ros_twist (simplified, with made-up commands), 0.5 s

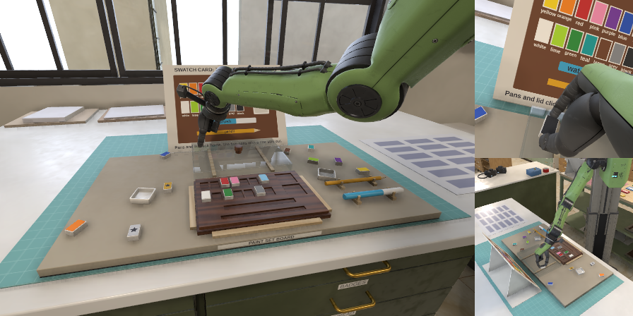R 575 -518 83, 31 3 -95, 40 -91 10, 14, tips 16 27 125, 15 67 125, 6 45 63, -10 43 56. Camera 212 20 337, 37 -82 -44, -91 -42 1

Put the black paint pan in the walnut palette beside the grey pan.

twist: {linear: {x: -0.187, y: 0.071, z: 0.010}, angular: {x: -0.02, y: -0.14, z: 0.11}}
gripper: {position: 0.000}
thumb: {thumb_x: 0.000, thumb_y: 0.000, thumb_z: 0.000}
index: {index_x: 0.000, index_y: 0.000, index_z: 0.000}
middle: {middle_x: 0.000, middle_y: 0.000, middle_z: 0.000}
ring: {ring_x: 0.000, ring_y: 0.000, ring_z: 0.000}
